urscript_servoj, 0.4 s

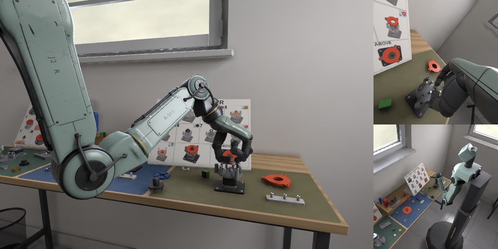R joints 23 3 119 -22 -91 31, 499 -241 861, 1 0 -100, 49 -87 1, 5, tips 22 38 129, 25 70 131, 8 54 76, -14 52 67. Torso joints 628. Base. Camera -147 -390 1096, 89 42 -17, 43 -90 -1
servoj([0.3961, 0.0556, 2.0822, -0.3797, -1.5918, 0.5481])
rq_move(243)
set_thumb([0.022, 0.038, 0.129])
set_index([0.025, 0.070, 0.131])
set_middle([0.008, 0.054, 0.076])
set_ring([-0.014, 0.052, 0.067])
set_torso([0.628])
set_base([0.000, 0.000, 0.0000])

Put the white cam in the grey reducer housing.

servoj([0.3912, 0.0531, 2.0848, -0.3833, -1.5946, 0.5537])
rq_move(255)
set_thumb([0.024, 0.043, 0.127])
set_index([0.025, 0.065, 0.129])
set_middle([0.008, 0.053, 0.077])
set_base([0.000, 0.000, -0.0002])
